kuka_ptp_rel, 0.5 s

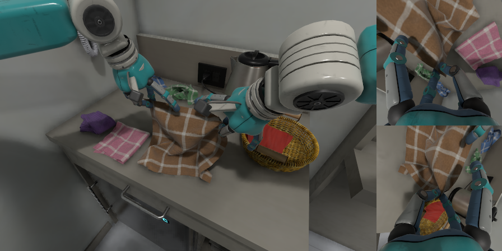R joints 61 27 -83 99 31 -57 120, 460 4 278, 47 35 -81, 85 -43 30, 0, tips 0 -6 123, 75 0 122, 0 8 123, -75 0 122. L joints 40 39 -47 96 46 -76 37, 507 193 279, 32 -16 -94, -91 23 -34, 0, tips 0 7 125, 76 0 121, 0 -5 127, -75 0 122. Torso joints 559. Base. Head 13 41. Camera 158 18 531, 73 16 -66, 22 -98 0

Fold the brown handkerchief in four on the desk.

R: PTP_REL {A1 -1.20, A2 -1.77, A3 -1.56, A4 -7.09, A5 -3.36, A6 4.20, A7 -0.03}
L: PTP_REL {A1 -0.18, A2 -3.38, A3 -1.28, A4 -7.18, A5 -3.75, A6 6.88, A7 -2.31}
